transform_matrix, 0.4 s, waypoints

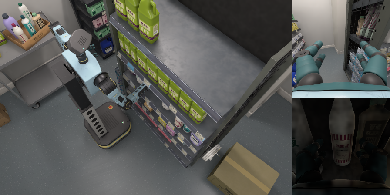R 654 -235 95, 100 0 0, 0 -100 0, 84, tips 18 -50 131, 19 50 131, -19 49 131, -19 -50 131. L 268 365 105, 94 -34 0, -34 -94 0, 89, tips 18 52 131, 19 -52 131, -19 -52 131, -19 52 131. Base. Camera -178 -1009 1655, 28 38 -88, 77 -64 -3
right matrix: 0.001 -0.003 1.000 0.654 -0.001 -1.000 -0.003 -0.235 1.000 -0.001 -0.001 0.095; gripper: 0.084; thumb: 0.018 -0.050 0.131; index: 0.019 0.050 0.131; middle: -0.019 0.049 0.131; ring: -0.019 -0.050 0.131
left matrix: 0.004 -0.345 0.939 0.268 0.000 -0.939 -0.345 0.365 1.000 0.001 -0.003 0.105; gripper: 0.089; thumb: 0.018 0.052 0.131; index: 0.019 -0.052 0.131; middle: -0.019 -0.052 0.131; ring: -0.019 0.052 0.131
base: 0.000 0.000 0.000

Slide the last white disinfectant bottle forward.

right matrix: 0.006 -0.002 1.000 0.707 0.000 -1.000 -0.002 -0.239 1.000 0.000 -0.006 0.095; middle: -0.019 0.050 0.131
left matrix: 0.002 -0.345 0.939 0.268 -0.001 -0.939 -0.345 0.365 1.000 0.000 -0.003 0.106; gripper: 0.088; thumb: 0.019 0.052 0.131
